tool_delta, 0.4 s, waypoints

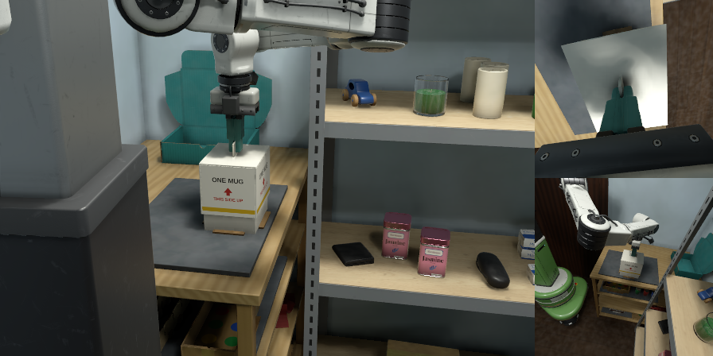R -69 366 1179, 0 100 0, 98 0 -19, 3. Base. Camera 552, 0 35 94, 100 0 0

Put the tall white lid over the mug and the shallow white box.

R500500510500500499498 B500500500
